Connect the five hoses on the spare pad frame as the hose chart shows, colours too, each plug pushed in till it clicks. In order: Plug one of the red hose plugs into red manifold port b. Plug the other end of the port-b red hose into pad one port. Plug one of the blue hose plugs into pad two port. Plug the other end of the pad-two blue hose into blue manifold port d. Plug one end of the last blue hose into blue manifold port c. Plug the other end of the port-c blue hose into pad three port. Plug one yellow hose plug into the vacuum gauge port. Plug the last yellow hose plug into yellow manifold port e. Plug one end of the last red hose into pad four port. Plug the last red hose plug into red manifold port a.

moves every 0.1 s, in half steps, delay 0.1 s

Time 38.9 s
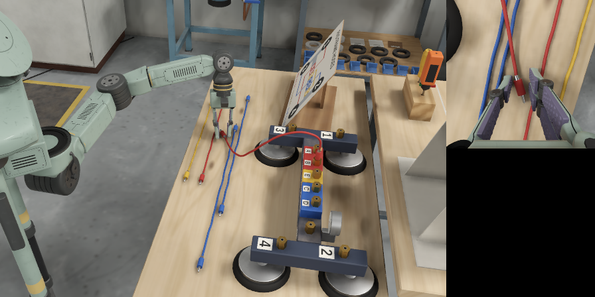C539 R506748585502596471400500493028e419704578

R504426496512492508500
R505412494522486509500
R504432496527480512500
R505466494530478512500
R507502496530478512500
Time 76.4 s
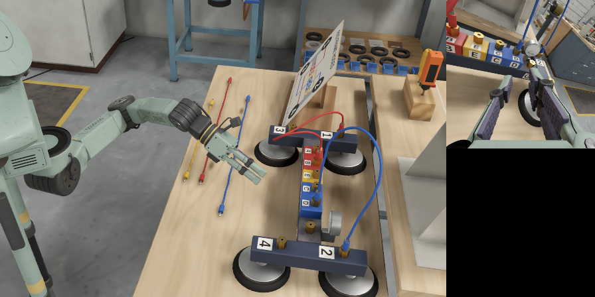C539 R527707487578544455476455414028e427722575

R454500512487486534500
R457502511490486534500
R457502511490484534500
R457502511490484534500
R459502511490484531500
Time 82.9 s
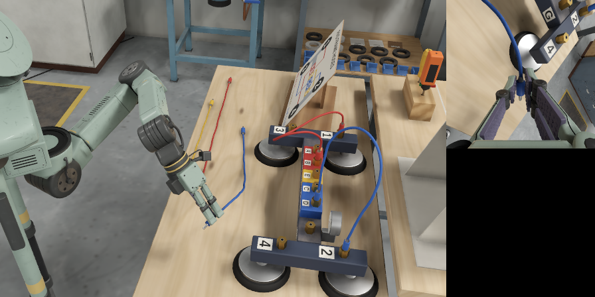C539 R498716458553581476549447430013e443683560

R530476500509522470500
R542480517510520471500
R551484531512518470500
R555484538513518468500
R558482540514518467500
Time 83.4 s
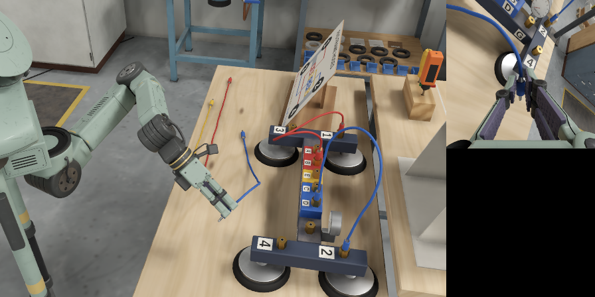C539 R510710462570565471517446418013e439687564

R558484540514516467500
R558484540516514468500
R557484542516514468500
R555484540516514468500
R555484540517512467500
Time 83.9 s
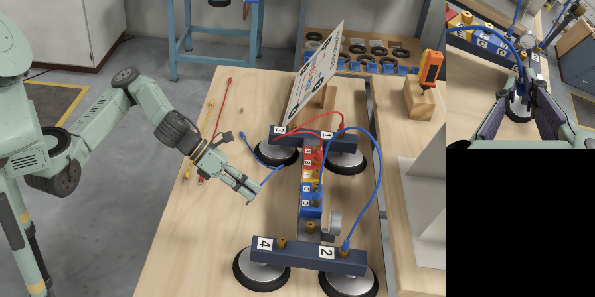C539 R524706472581549469493455411013e435693569

R558484540517510467500
R557484539519510468500e486524512
R557482542519508468500e488522510
R555482540519506468500e493524507
R554486539520506467500e499532504
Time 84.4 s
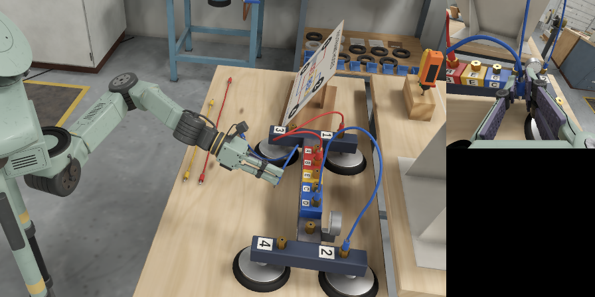C539 R541701483591527467473478406013e431702573

R557486539520506467500e503536503
R559488536519504468500e507536501
R563500520515502475500e525536491
R567514505509502484500e542542482
R566526491504502493500e547538476
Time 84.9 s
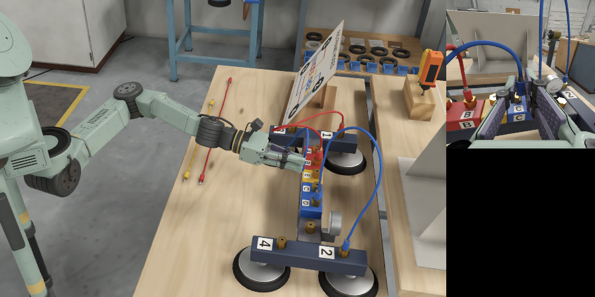C539 R557701490594510467467499406013e435711572

R556528484e546530474
R532522489e529518483
R510504495
hold
hold
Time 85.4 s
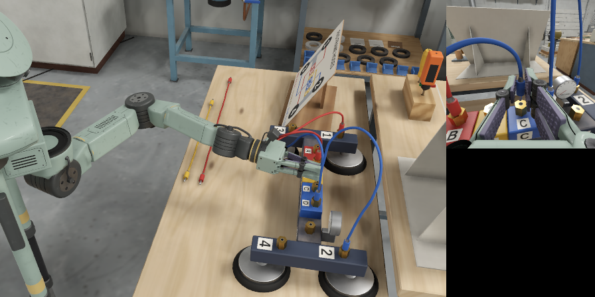C539 R565704488594509466466500406013e441715568

hold
hold
hold
R500506500
R500512500497498500500
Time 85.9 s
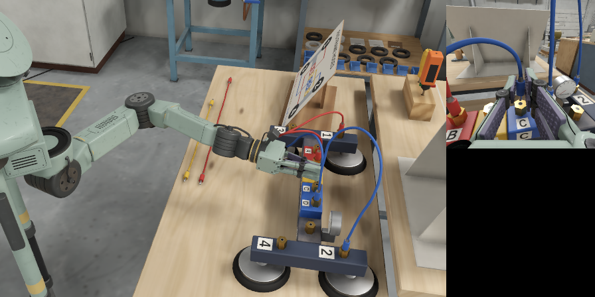C539 R565705488594509466466500406013e441715568

R500516500
R500516500
R500514500
R500514500
hold
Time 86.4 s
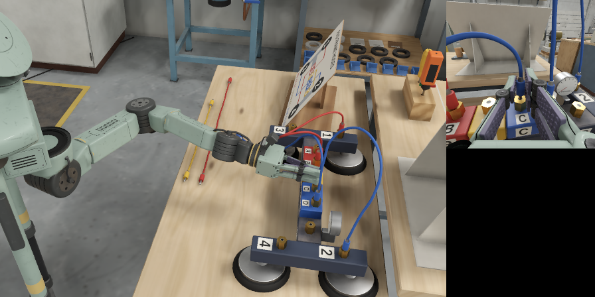C539 R565708488594508467467499406013e441719568

R501510499
hold
hold
R503518500
R503524500
R501526499500500503500e499524499
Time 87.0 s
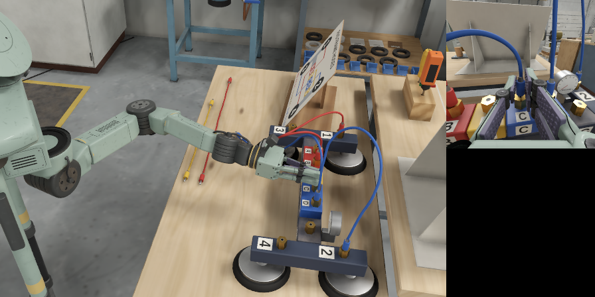C539 R565709488594507467467499406013e441722568

R503530500e501526496
R504536498502500507500e499522499
R504542498e497514500
hold
R504534498
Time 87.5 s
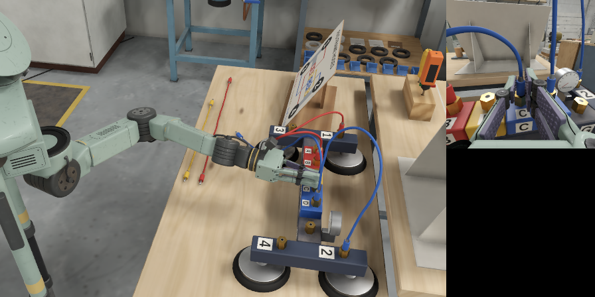C539 R565711488594506467467499406014e442727567

hold
hold
R503514500
R501498499502500507500
R501494499
hold
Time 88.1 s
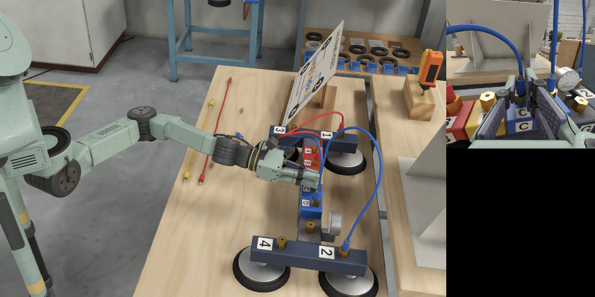C539 R565711488594508467467499406013e442726567

hold
hold
R500500500500500500500
hold
hold
hold
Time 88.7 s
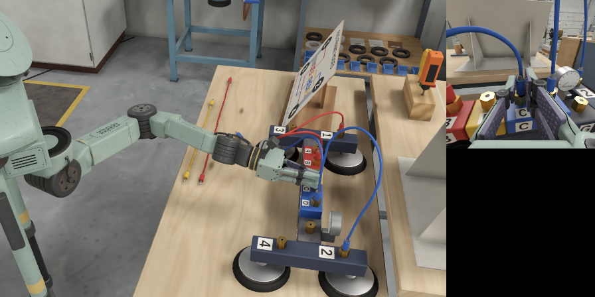C539 R565711488594510467467499406013e442724567

hold
hold
hold
hold
R500500500500500500514
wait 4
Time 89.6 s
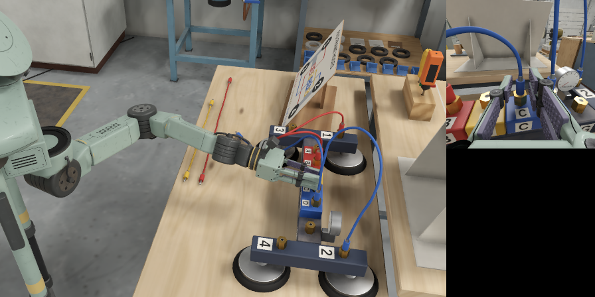C539 R565711488594510467467499406028e442724567

hold
R458486516
R418474533502500504500
R405476546506500514500e410416553
R420490548511502526500
R428498551514500535500
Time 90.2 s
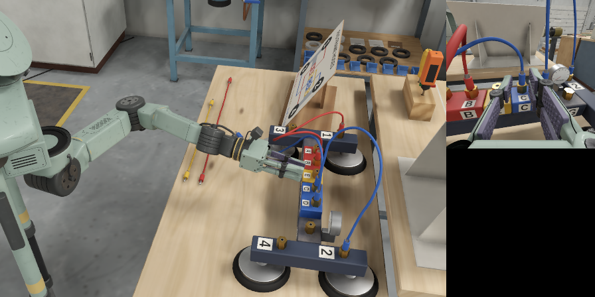C539 R550707495593516468467500405028e425710576

R431498551514500538500
R435498552516500539500e423376491
R438500552516502539500e436418490
R441502552514502538500e452456493
R441500552515502536500e469490501
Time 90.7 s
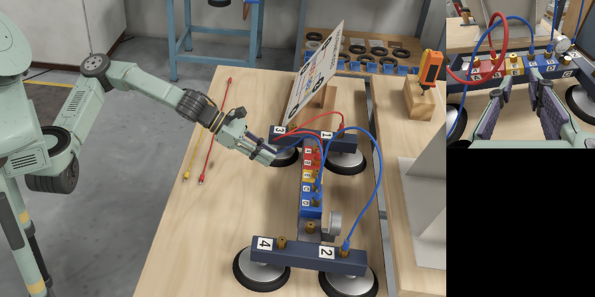C539 R534707507584546472467502406028e409685576

R440500553517504538500e479498502
R444502554517506538500e483486498
R447504557518506536500e487478493
R450504557518506536500e496480493
R451506558518508536500e510498498
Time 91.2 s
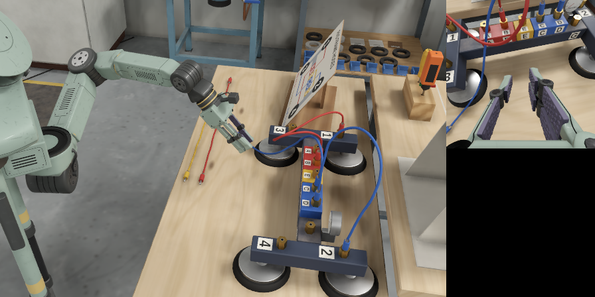C539 R519707522564574479463505407028e402681576

R455506560517510535500e517502499
R460508564517512535500e517492494
R467510565518512533500e514470485
R473512567518514533500e519466482
R480514569517518532500
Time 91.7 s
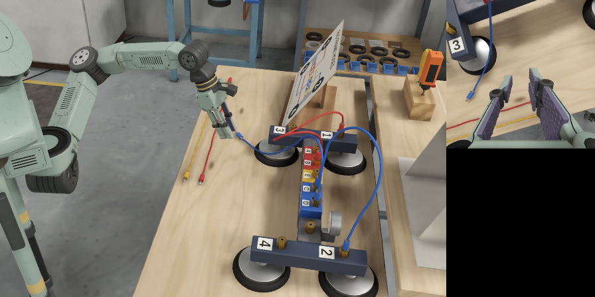C539 R508709538537592487452507412028e404679575

R490518573515520531500
R497520574517522529500
R507524575514526526500
R516526577512528525500
R531530578511530521500
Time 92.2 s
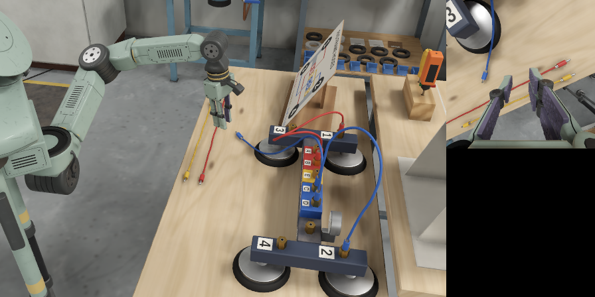C539 R506714557510599496435504424028e414677572

R545534578511534518500
R557538577508536515500
R561542573505534513500
R547558555503526508500
R529568533504516504500
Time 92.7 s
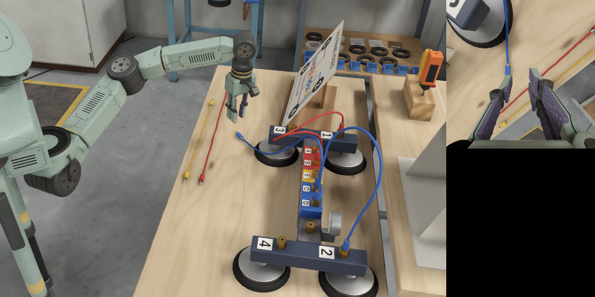C539 R520725579492600502414494449028e438685564

R513548515504508501500
R507518504
hold
R500500500
R499506501
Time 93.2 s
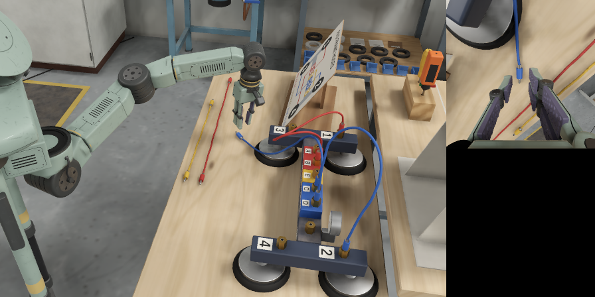C539 R522733581491600504412494454028e440688564

R499534501501500499500
R500562500
R500570500503500500500
R499556501
R497536500
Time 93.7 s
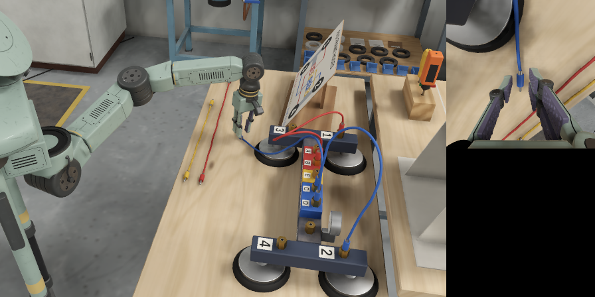C539 R522743582492599505412495454028e438692567

R499520499
R500508500
hold
hold
R500500500500500500473
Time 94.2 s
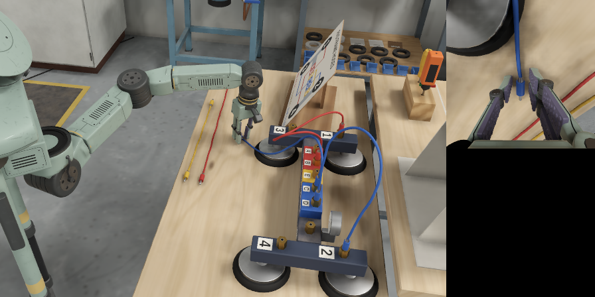C539 R522748582492599506412495453028e438695568

hold
hold
hold
hold
hold
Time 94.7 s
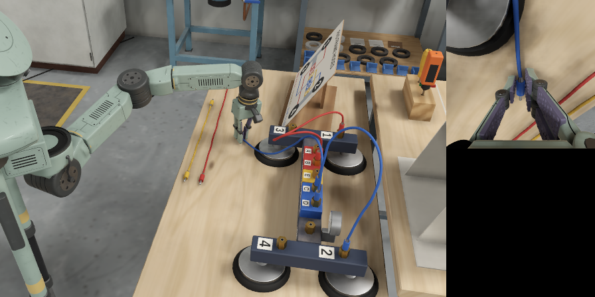C539 R522748582492599506412495453014e438695568

hold
hold
hold
hold
R503466500499500499500
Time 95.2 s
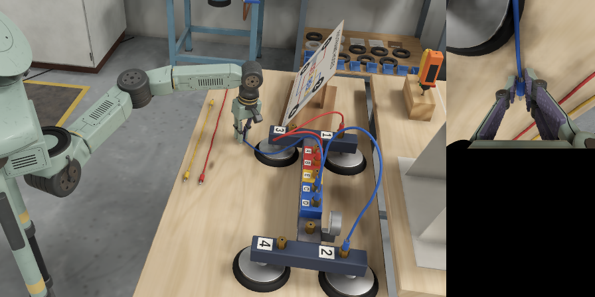C539 R522748582492599506412495453014e438695568

R507432498498498496500
R521410492497492483500
R536412487495486473500
R542414487493482469500
R541420486492480468500
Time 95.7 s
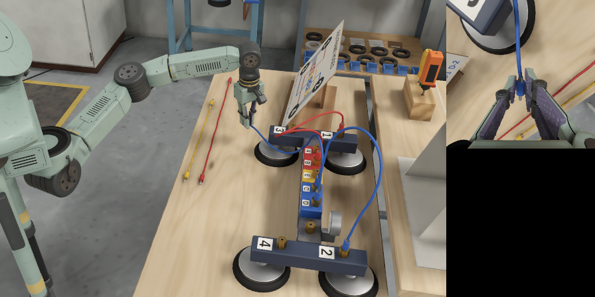C539 R528728579507600502416507446014e437687566

R541418486492480465500
R539422487490482466500
R536422487489482465500
R534424487487482466500
R531426488486482465500
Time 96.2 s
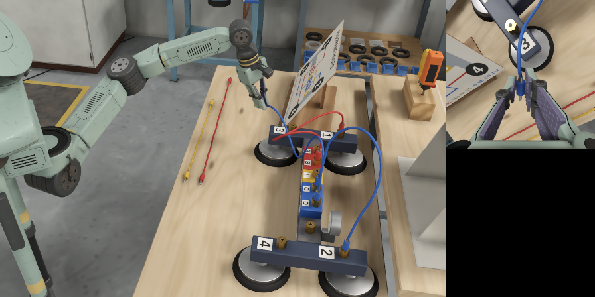C539 R537709576535594497431523432014e433682566

R531428488485484467500
R526430489483484468500
R524430489483486468500
R521434489483486468500
R519436491483486468500
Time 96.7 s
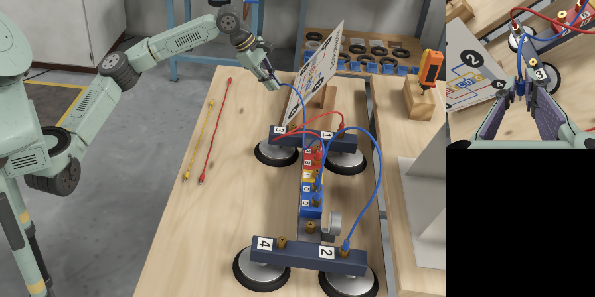C539 R545689573561579492450530419014e427680569

R518438489480486468500
R517444491480488468500
R518462489479490467500
R519486488478490468500
R522518485478490468500
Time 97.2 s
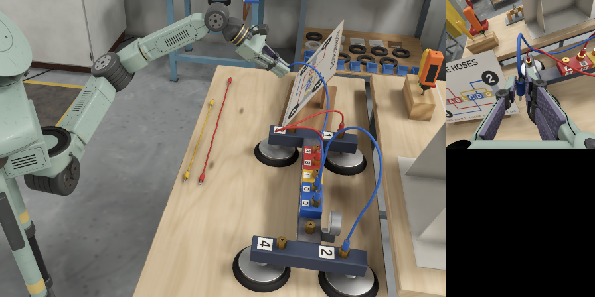C539 R549676570582556487468526409014e421683572

R523542484478492468500
R523556484475494468500
R522562482475496468500
R519566482476496470500
R516568482476496470500
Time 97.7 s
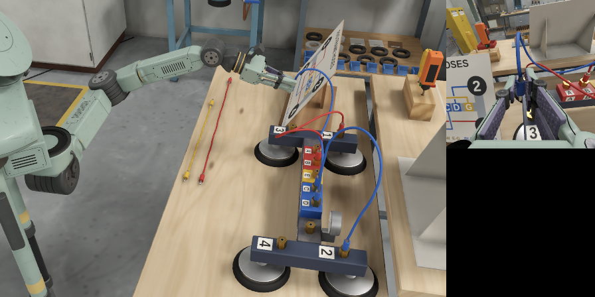C539 R555688566595528484480512403014e414702579

R514572485479498475500
R511578488484500479500
R505578494491500489500
R501566499
R499542499
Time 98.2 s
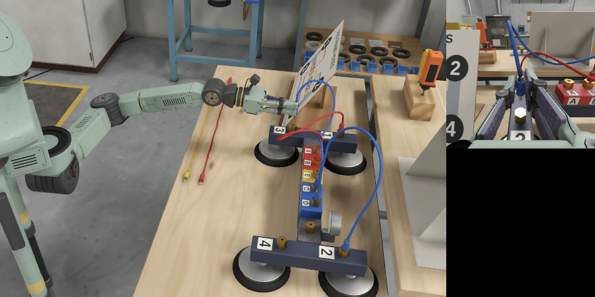C539 R558707563598509483483500401014e411723580

hold
hold
hold
hold
R501508501497500500500
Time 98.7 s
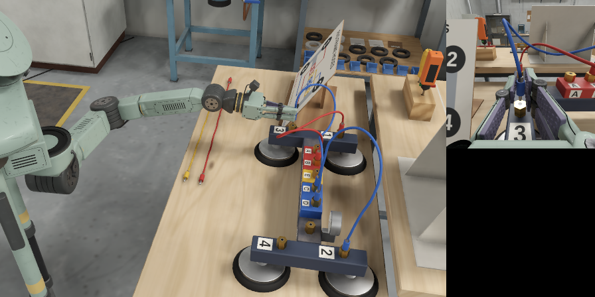C539 R558711563598509483483501401014e410726580

R501516501
R501518501497500500500
R501514501
R500514500
R501518499
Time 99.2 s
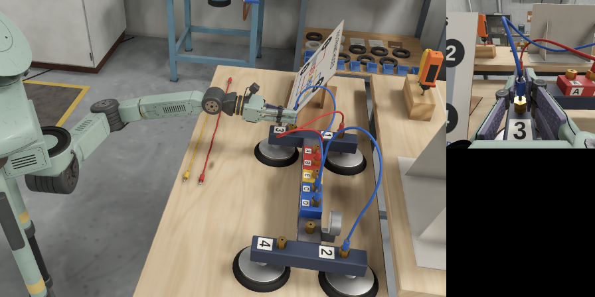C539 R558714563598509483483498401014e410728580

R503516500
hold
hold
hold
R503512500
R503520500
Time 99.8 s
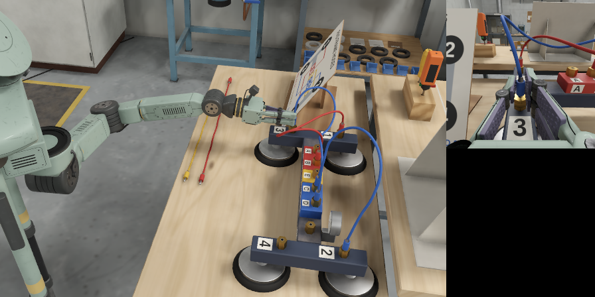C539 R558715563598508483483499401014e410730580

R503528500
R504534498500500506500e500502500
R506540500
R506544500
R506538500
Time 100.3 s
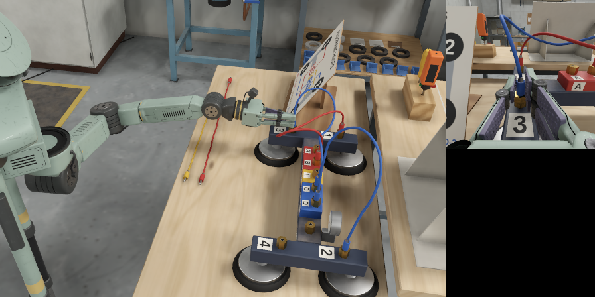C539 R558717563598506483483499401014e409731580

hold
hold
hold
R504516498500500508500
R503500500
R503498500500500506500
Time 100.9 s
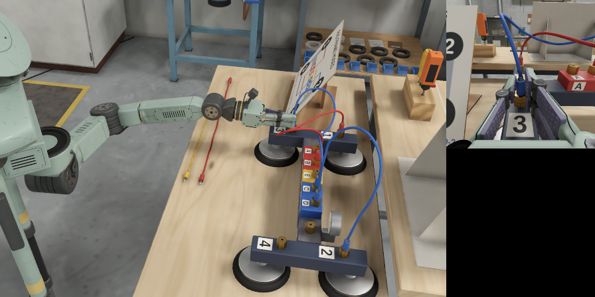C539 R558718563598508483483498401014e410731580

hold
hold
R501498499500500500514
hold
hold
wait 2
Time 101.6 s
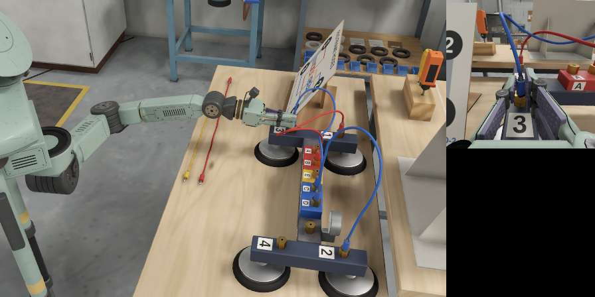C539 R558717563598509483483498401015e410730580

hold
hold
hold
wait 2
R455488507499500501500
R416476512497498506500
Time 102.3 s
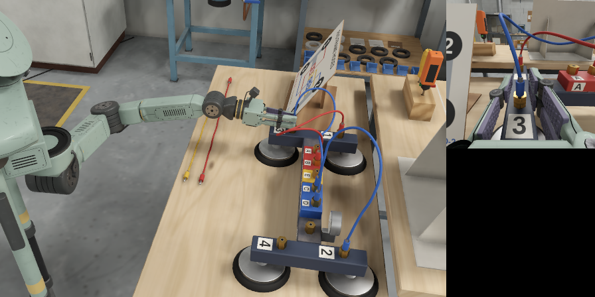C539 R558717563598509483483498401028e410730580

R420474507489496515500
R449482493480496525500e462456508
R467488488476496529500e476444508
R470488488477494531500e486442506
R471490490477494531500e497446503
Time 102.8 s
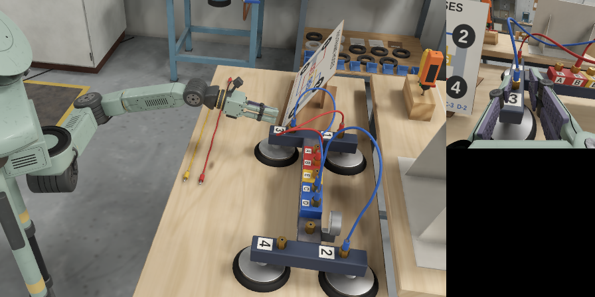C539 R542712563596522484488484402028e396723582

R474490490477494531500
R473490488477492531500
R471492487477492531500
R471492487480490530500
R471494487480488530500
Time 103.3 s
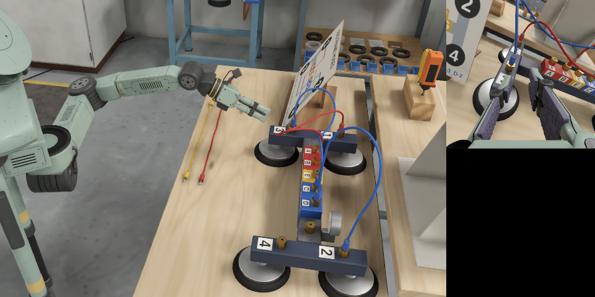C539 R534710560588545484502462407028e395709583

R471492487480488530500
R470494488480486530500
R468496487481484532500
R467496486481484532500
R468498487483484530500
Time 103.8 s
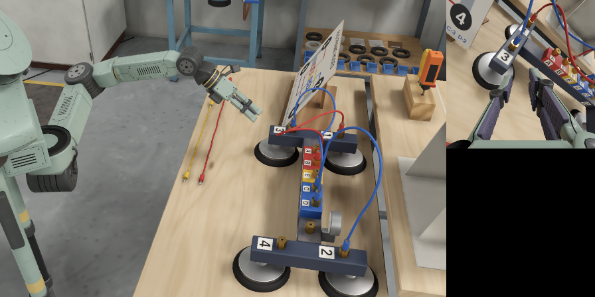C539 R525708557573567484528450418028e396693581

R467498486486482530500
R465500484486482530500
R465502484486482530500
R464504486488480530500
R461504483490478531500e509474487
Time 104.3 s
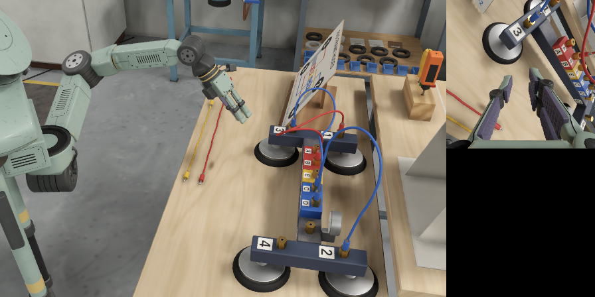C539 R517708553557581485552450431028e397684578

R458508483491478530500e514492494
R457510482491476530500e515502498
R455512480493476529500e514500499
R454514479494476530500e511494497
R451518479494476530500e513504501
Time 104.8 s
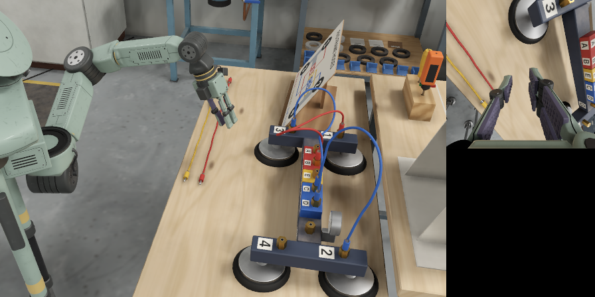C539 R505710548534593488579465450028e400680576

R448520479494476530500e510504501
R441528475497476530500e497494497
R432536470498476528500
R421548465498476528500
R420558466498478526500
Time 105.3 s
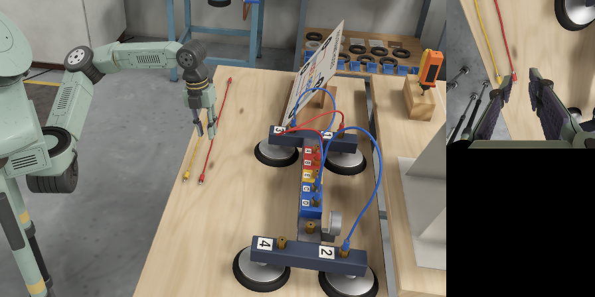C539 R491717542513599490594484469028e399680576

R437572474499484518500
R463578484500490511500
R484550493
R496518496
hold
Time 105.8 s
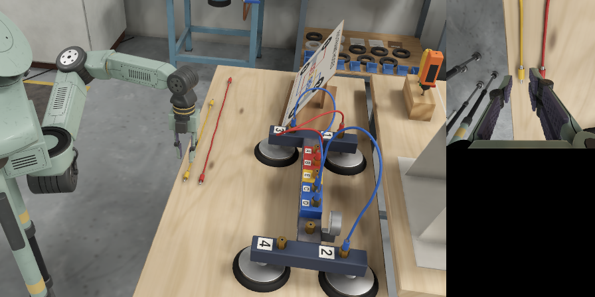C539 R477733537500600491598498482028e393681577

hold
R503532500
R506562497500498500500
R506568497
R503552500
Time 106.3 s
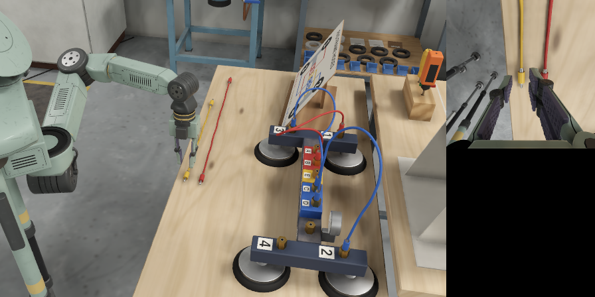C539 R477740536500600491598498482028e394683577

R500532500
R500518500
R500508500
hold
hold
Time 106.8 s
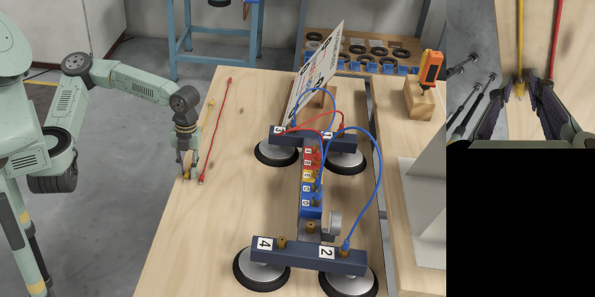C539 R478748536500600491598498483028e395687579

R501500501501500501472
hold
R500500500
hold
hold
